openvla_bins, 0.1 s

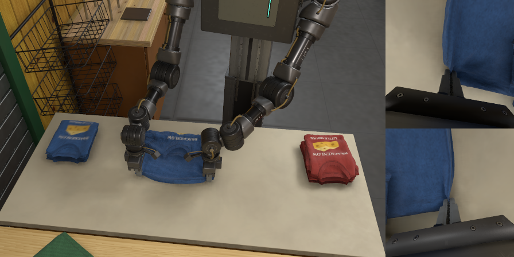R -214 176 1540, 1 72 69, -11 69 -72, 3. L 65 196 1518, 0 73 69, 11 -68 72, 4. Base. Camera 1205, 0 -72 -69

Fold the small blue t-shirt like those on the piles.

128 127 127 127 128 128 0 128 127 127 125 128 128 2 128 128 128
